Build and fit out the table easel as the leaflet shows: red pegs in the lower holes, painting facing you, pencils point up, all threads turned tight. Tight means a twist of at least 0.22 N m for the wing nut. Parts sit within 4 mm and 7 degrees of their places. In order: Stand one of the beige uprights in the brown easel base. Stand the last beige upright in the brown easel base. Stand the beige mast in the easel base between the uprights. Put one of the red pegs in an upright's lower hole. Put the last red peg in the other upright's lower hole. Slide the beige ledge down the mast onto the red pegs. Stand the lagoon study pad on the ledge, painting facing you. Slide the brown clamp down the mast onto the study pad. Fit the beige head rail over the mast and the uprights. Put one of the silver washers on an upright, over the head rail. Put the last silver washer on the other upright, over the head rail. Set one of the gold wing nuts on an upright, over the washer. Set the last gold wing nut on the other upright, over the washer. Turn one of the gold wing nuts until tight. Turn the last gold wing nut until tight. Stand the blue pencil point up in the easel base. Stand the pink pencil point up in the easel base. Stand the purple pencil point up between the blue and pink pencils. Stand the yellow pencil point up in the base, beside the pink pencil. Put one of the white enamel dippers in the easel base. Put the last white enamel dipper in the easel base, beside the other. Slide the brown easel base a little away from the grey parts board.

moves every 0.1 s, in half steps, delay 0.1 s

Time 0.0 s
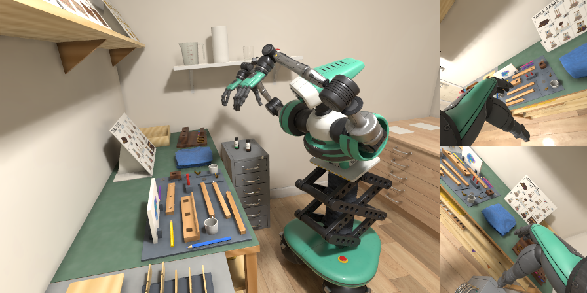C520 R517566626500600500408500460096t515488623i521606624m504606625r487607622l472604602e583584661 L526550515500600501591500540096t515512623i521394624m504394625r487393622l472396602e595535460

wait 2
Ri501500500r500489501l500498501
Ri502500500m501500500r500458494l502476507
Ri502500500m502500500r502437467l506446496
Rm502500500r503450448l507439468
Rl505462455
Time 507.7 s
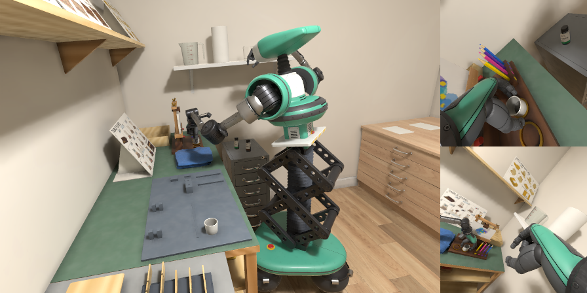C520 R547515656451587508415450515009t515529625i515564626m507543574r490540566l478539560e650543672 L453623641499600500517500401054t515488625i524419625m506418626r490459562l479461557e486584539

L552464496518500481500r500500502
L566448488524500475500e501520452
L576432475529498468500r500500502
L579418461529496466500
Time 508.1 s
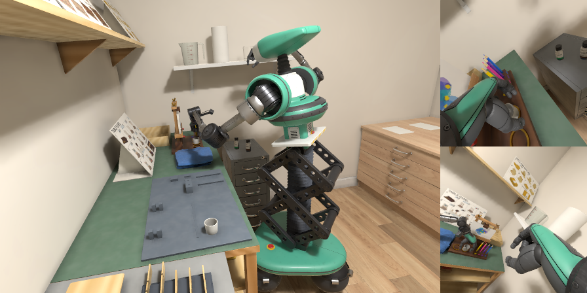C520 R547515656451587508415450515009t515529625i515564626m507543574r490540566l478539560e650543672 L463616641510599511517509402054t515488625i524419625m506418626r490459564l478461559e487587533

L572410446528492464500r500501501
L557410430524490465500r500501501
L541416412520486467500
L526424398513484470500
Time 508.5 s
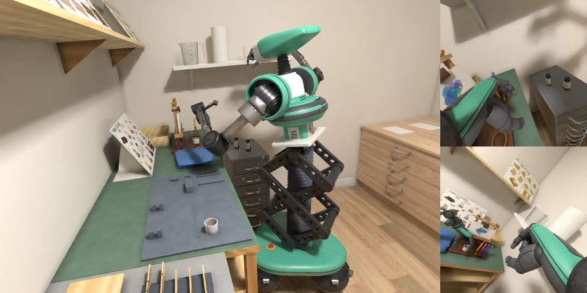C520 R547515656451587508415450515009t515529625i515564626m507543574r490540566l478539560e650543672 L479597629532589533528525407054t515488625i524419625m506418626r490460566l478461559e490592512

L512436386506482475500
L498452377498480481500
L484472372492476486500
L476486371484472489500
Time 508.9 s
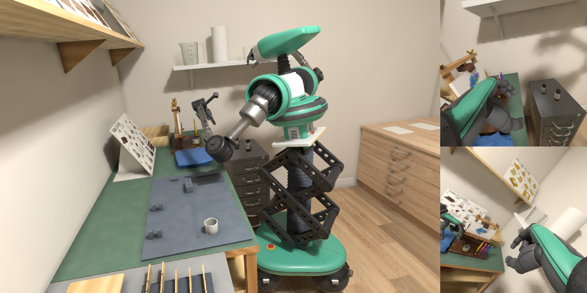C520 R547515656451587508415450515009t515529625i515564626m507543574r490540566l478539560e650543672 L481585606539582542544523413054t515488625i524419625m506418626r490460566l478461559e495587488

L472498372478470491500e541436387
L468508374474470495500e549448406
L467514375471468494500e559478431
L467518375469466496500
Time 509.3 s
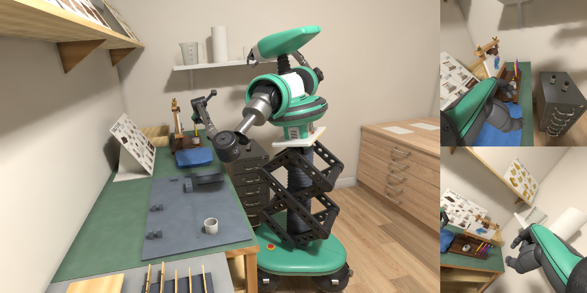C520 R547515656451587508415450515009t515529625i515564626m507543574r490540566l478539560e650543672 L477585584536585539560511421054t515488625i524419625m506418626r490460566l478461559e502579472

L466518373468464494500
L466520373468462494500
L467520372468460494500
L469518371468456494500
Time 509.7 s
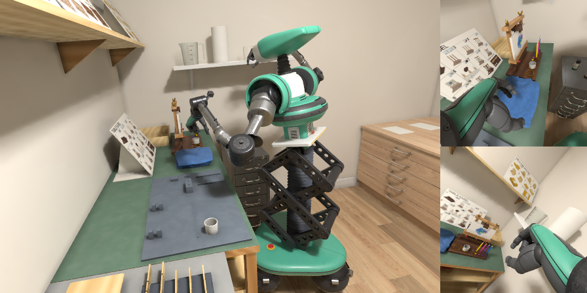C520 R547515656451587508415450515009t515529625i515564626m507543574r490540566l478539560e650543672 L470589559531590530578494438054t515488625i524419625m506418626r490460566l478461559e515582465

L473516370470452493500
L478516370471450492500
L481514367471448492500
L485514366473446490500
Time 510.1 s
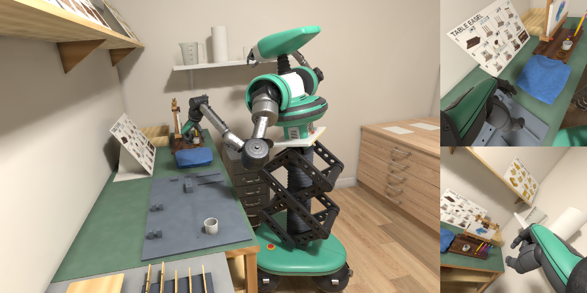C520 R547515656451587508415450515009t515529625i515564626m507543574r490540566l478539560e650543672 L465593530527594521594479473054t515488625i524419625m506418626r490460566l478461559e529586462

L490514366476442491500e548482477
L494514365477440492500e553470471
L497514365478438494500e556460468
L502516366481436494500e554474479
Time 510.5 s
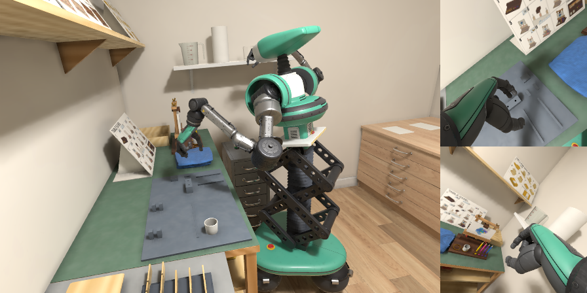C520 R547515656451587508415450515009t515529625i515564626m507543574r490540566l478539560e650543672 L463595507526595517596473509054t515488625i524419625m506418626r490460566l478461559e536583459

L507520365482434496500e554490489
L511524364483434498500e552502499
L515526366483436500500e548500501
L522530369484436502500
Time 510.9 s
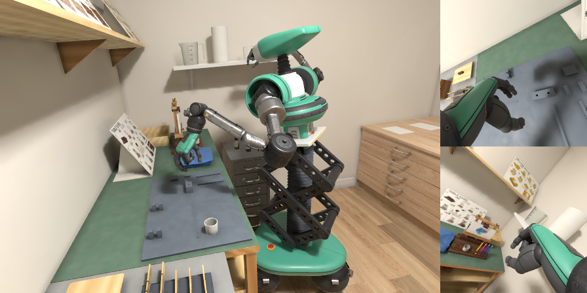C520 R547515656451587508415450515009t515529625i515564626m507543574r490540566l478539560e650543672 L464599480521596516581473552054t515488625i524419625m506418626r490460566l478461559e547580456

L526534371484438505500
L532536372483440508500
L537540375483444508500
L542542382483448508500e547504513
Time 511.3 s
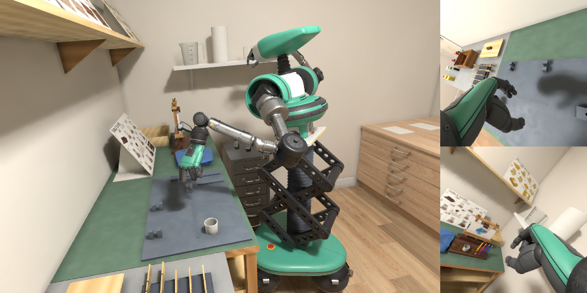C520 R547515656451587508415450515009t515529625i515564626m507543574r490540566l478539560e650543672 L469605455512598514553482583054t515488625i524419625m506418626r490460566l478461559e557582458

L543540391483452508500e540512517
L543538403485460506500e533518520
L540536420486468505500
L533530438488476504500
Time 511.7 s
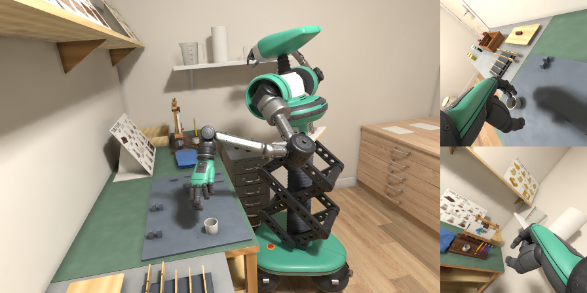C520 R547515656451587508415450515009t515529625i515564626m507543574r490540566l478539560e650543672 L478613431503600505522494597054t515488625i524419625m506418626r490460566l478461559e565585462

L525520456491482504500
L515512474495490504500
L508506487
hold
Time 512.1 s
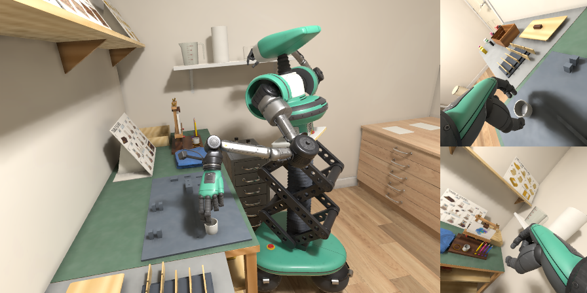C520 R547515656451587508415450515009t515529625i515564626m507543574r490540566l478539560e650543672 L482617423500600500512500599054t515488625i524419625m506418626r490460566l478461559e568586464

hold
hold
L501500502499498498500
L502500503
hold
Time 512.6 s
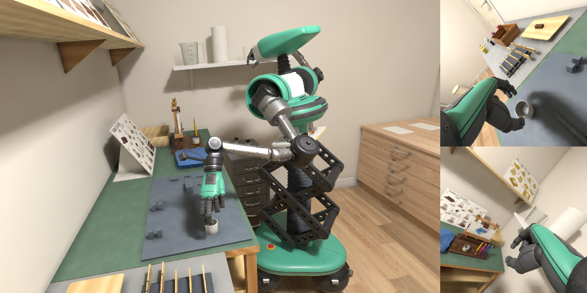C520 R547515656451587508415450515009t515529625i515564626m507543574r490540566l478539560e650543672 L483617423500600500510500599054t515488625i524419625m506418626r490460566l478461559e568586464

hold
L502500499
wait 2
L500508500i500499500
L498516501501500502500
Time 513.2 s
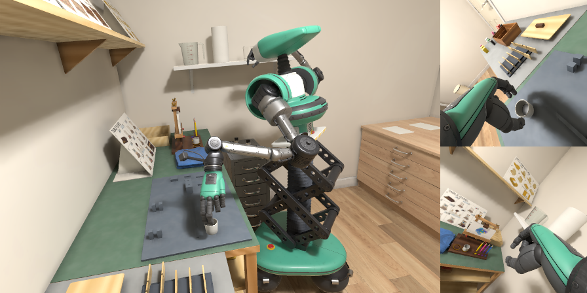C520 R547515656451587508415450515009t515529625i515564626m507543574r490540566l478539560e650543672 L483617423500600500510500599054t515488625i524419625m506418626r490460566l478461559e568586464

L500526503501502502500
L500530503500502503500
L500530500
L500524500501500502500
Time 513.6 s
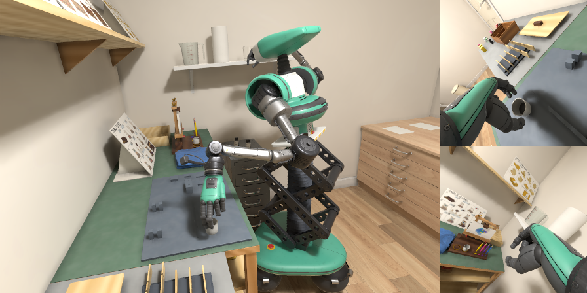C520 R547515656451587508415450515009t515529625i515564626m507543574r490540566l478539560e650543672 L483623424499600500511500599054t515488625i524418625m506418626r490460566l478461559e569588466

L500518500
L500514500
hold
hold
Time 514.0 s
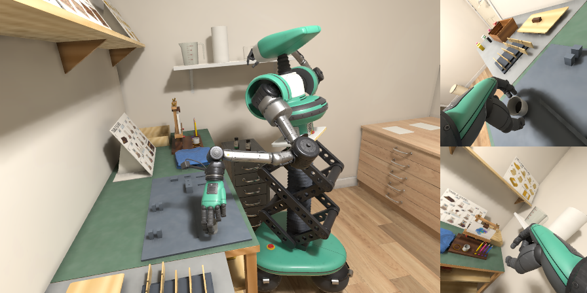C520 R547515656451587508415450515009t515529625i515564626m507543574r490540566l478539560e650543672 L483626423499600501511499599054t515488625i524418625m506418626r490460566l478461559e569589467

hold
Lt500495500i500505500m500506500
hold
Li500505500m500506500
Lt500496500i500505500m500506500
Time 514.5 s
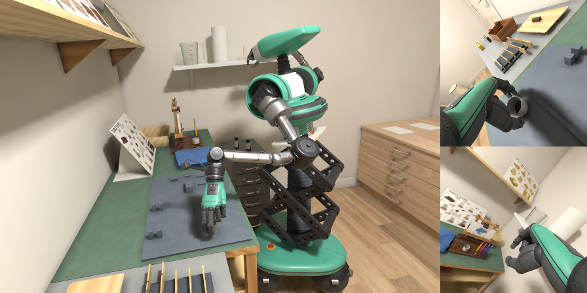C520 R547515656451587508415450515009t515529625i515564626m507543574r490540566l478539560e650543672 L483626423499600501511500599046t515484625i524423625m506423626r490460566l478461559e569589467

Lt500496500i500505500m500506500
Lt500496500i500505500m500506500
Lt500500499i500505500m500501500
Li500505500m500500499
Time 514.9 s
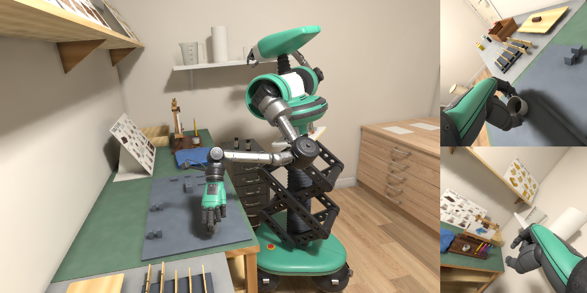C520 R547515656451587508415450515009t515529625i515564626m507543574r490540566l478539560e650543672 L483626423499600501511500599038t515482625i524428625m506429626r490460566l478461559e569589467

Lt500494499i500501500m500503499
Lt501488498i500502499m500506498r500500498l500500498
Lt501490499i500501499m500504499r500500497l501500497
Li499503499m500505499
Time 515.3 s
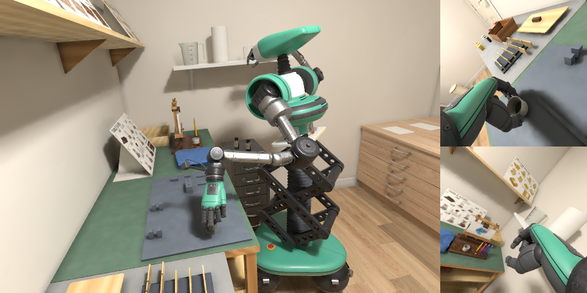C520 R547515656451587508415450515009t515529625i515564626m507543574r490540566l478539560e650543672 L483626423499600501511500599037t515481624i524429626m506429625r490460566l478461559e569589467

L500496500t500491499i499504499r500500497l501499498
L500490500r500500497l500500498e502492493
L500478500l500500498
L500468500m500506498r500500497l500500498
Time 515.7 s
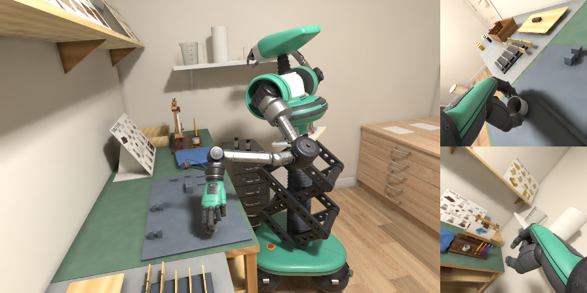C520 R547515656451587508415450515009t515529625i515564626m507543574r490540566l478539560e649543672 L483625423499600501511500599036t515481624i524429625m506429626r491460561l479460555e569588466

L500462500l500499498
L500462500t501490498r500499497l500499498
L500466500l500499498
L500474500l500499498
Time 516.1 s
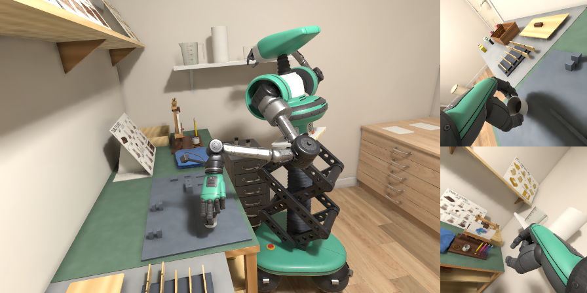C520 R547515656451587508415450515009t515529625i515564626m507543574r490540566l478539560e649543672 L483619423499600501511500599036t515481624i524429625m506430625r491460559l479459553e569587465

L500484500i500505499r499499499
Lt500489498
Lm500506498r499499499
Lr500499499
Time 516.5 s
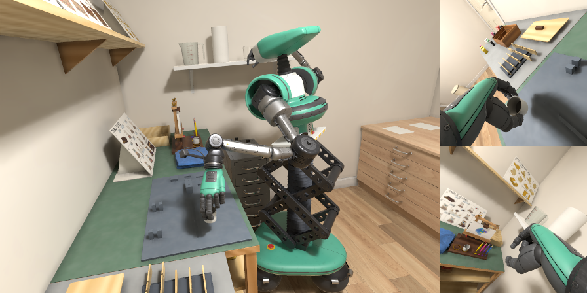C520 R547515656451587508415450515009t515529625i515564626m507543574r490540566l478539560e650543672 L483615423499600501511500599036t516481624i524429625m506430625r490459557l478458551e568586464

Lr500498499
Lt500488498
Lm500507498
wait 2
L496498515500502503500
L491496532
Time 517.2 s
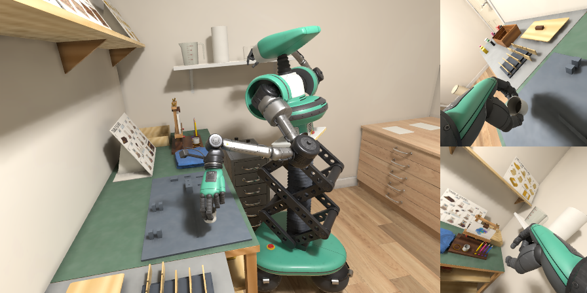C520 R547515656451587508415450515009t515529625i515564626m507543574r490540566l478539560e649543672 L482615424498600500512500599036t515481624i524429625m507430625r490457556l478458551e568586464

L485498554500506507500
L479504573502508509500e503510510
L473508598502512509500e504514512
L469510616503514510500e497516512
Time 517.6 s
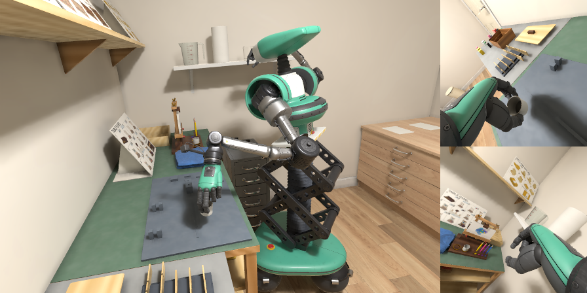C520 R547515656451587508415450515009t515529625i515564626m507543574r490540566l478539560e650543672 L478616438493600501517500599036t515481624i524429625m507430625r490457556l478458551e569588466

L468508624503516510500e491518512
L469506626503518510500e486516508
L470504627504520509500e478516504
L472504626504522509500e472516503
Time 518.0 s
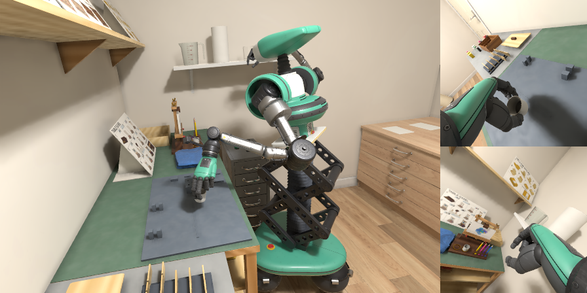C520 R547516656451587508415450515009t515529625i515564626m507543574r490540566l478539560e650543672 L471617464486599503529501596036t515481624i524429625m507430625r490457556l478458551e566592468

L472500626503524508500e462514499
L473498628502524506500e449512495
L476496628504524505500e438512497
L473496628505526504500e424512499
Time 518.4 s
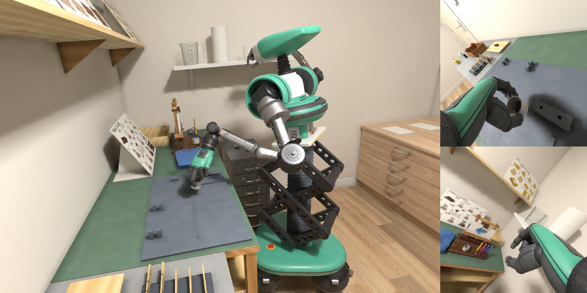C520 R547515656451587508415450515009t515529625i515564626m507543574r490540566l478539560e650543672 L465617489482598507544501590036t515481624i524429625m507430625r490457556l478458551e556594467

L473494628504528502500e412512503
L474490626502528503500e407510509
L480486627502530503500e405506516
L483484628503532500500e401504524
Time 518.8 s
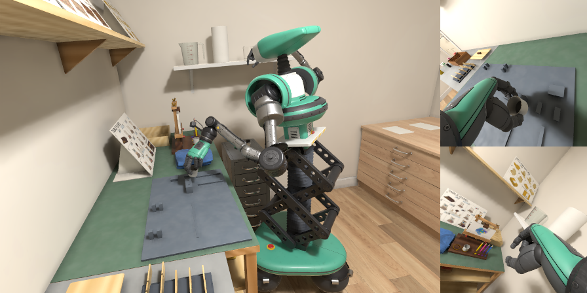C520 R547515656451587508415450515009t515529625i515564626m507543574r490540566l478539560e650543672 L460615515482598512560502580036t515481624i524429625m507430625r490457556l478458551e538596469

L483484628502534499500e396506535
L482482626502534499500e396506548
L483480628502536499500e405508561
L482478630502536499500e412508573
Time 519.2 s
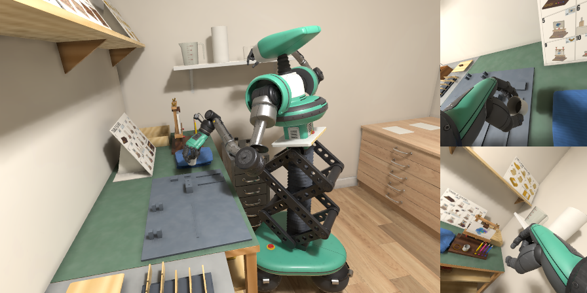C520 R547515656451587508415450515009t515529625i515564626m507543574r490540566l478539560e650543672 L457612541485598516577501564036t515481624i524429625m507430625r490457556l478458551e517597477

L484476629499538498500
L487476630498540497500
L490474630498542497500
L491474632496544495500
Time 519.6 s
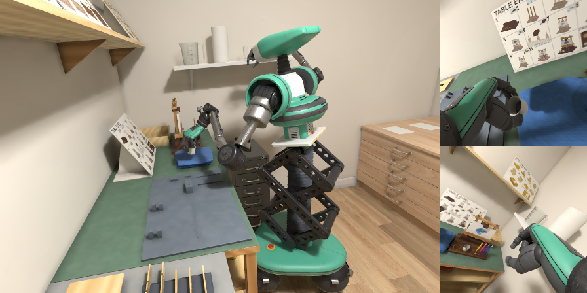C520 R547515656451587509415450515009t515529625i515564626m507543574r490540566l478539560e650543672 L454607566491598516591502542036t515481624i524429625m507430625r490457556l478458551e502598495

L491474632495546496500
L494476632493546498500
L498478634492548499500
L500482634489550498500
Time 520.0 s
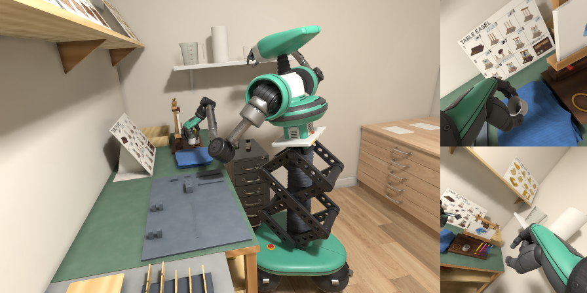C520 R547515656451587509415450515009t515529625i515564626m507543574r490540566l478539560e650543672 L453603592497599512599501512036t515481624i524429625m507430625r490457556l478458551e493596515

L502490633487554500500
L506504628488554501500e484470582
L509528613488550501500e492478563
L508550591490542503500
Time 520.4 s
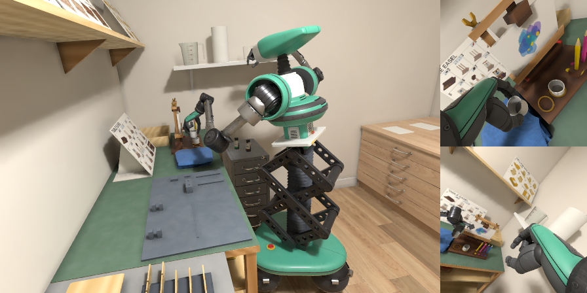C520 R547515656451587508415450515009t515529625i515564626m507543574r490540566l478539560e650543672 L453604617500600502597501476036t515481624i524429625m507430625r490457556l478458551e489590532

L507566560494530502500
L505566534497518502500
L504556515
L502540506
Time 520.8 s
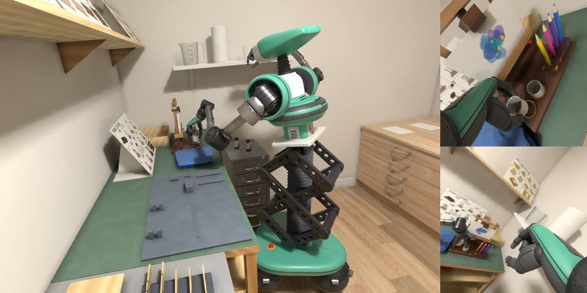C520 R547515656451587508415450515009t515529625i515564626m507543574r490540566l478539560e650543672 L454616625498600497593501462036t515481624i524429625m507430625r490457556l478458551e491592536

L501522502
hold
hold
hold
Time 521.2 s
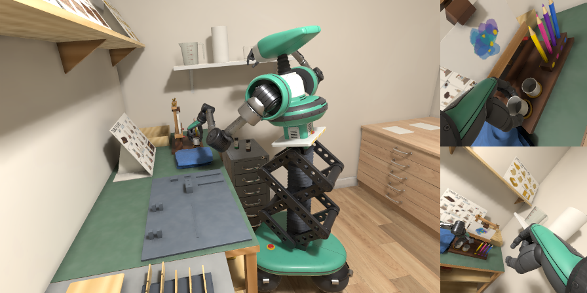C520 R547515656451587508415450515009t515529625i515564626m507543574r490540566l478539560e650543672 L454619626498600498593501462036t515481624i524429625m507430625r490457556l478458551e492593535

hold
L502502499
L500506500502500499500
L500510500
L500510500502500499500i499505499m499508497
L500508500503500500500
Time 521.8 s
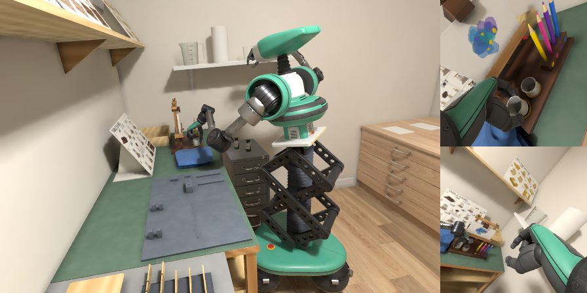C520 R547515656451587508415450515009t515529625i515564626m507543574r490540566l478539560e650543672 L454621626499600499593501462036t515481624i524429625m507430625r490457556l478458551e492593535

L500506500
L500504500
L500504500
L500506500
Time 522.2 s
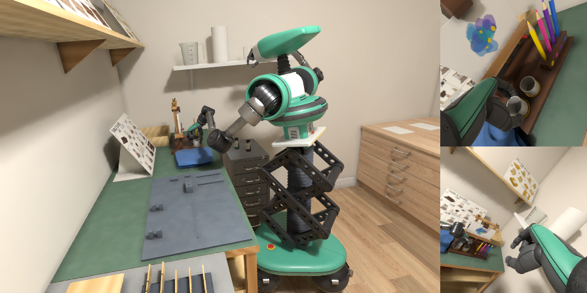C520 R547515656451587508415450515009t515529625i515564626m507543574r490540566l478539560e650543672 L454622626499600500593501462036t515481624i524429625m506430625r490457556l478458551e493594534

L500506500
L502506499
L502504499
hold
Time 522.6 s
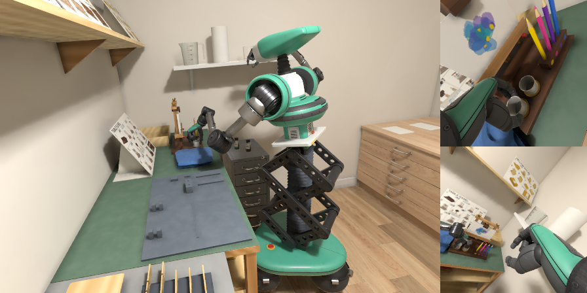C520 R547515656451587508415450515009t515529625i515564626m507543574r490540566l478539560e650543672 L454623626499600500593501462036t515481624i524429625m506430625r490457556l478458551e493595534

L500500500
hold
hold
hold
hold
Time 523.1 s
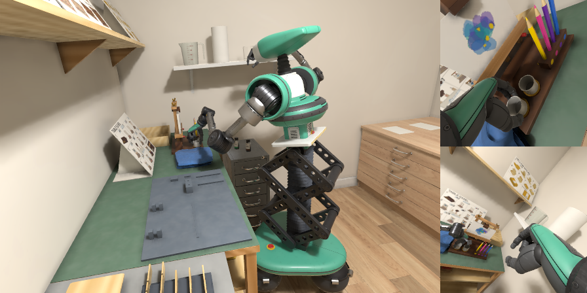C520 R547515656451587508415450515009t515529625i515564626m507543574r490540566l478539560e650543672 L454623626499600500593501462037t515482624i524429625m506430625r490457556l478458551e493595534

L500500500t500494500i500503500m500504499
Lt500499500i500501500m500501500
Lt500501500i500499500m500499500
Lt500501500i500498500m500498500
Lt500502500i500497500m500498500
Lt500502500i500497500m500497500
Lt500506500i500492500m500491500r500502503l500500502
Lt500504500r500503504l500501503
Lr500502506l501503504
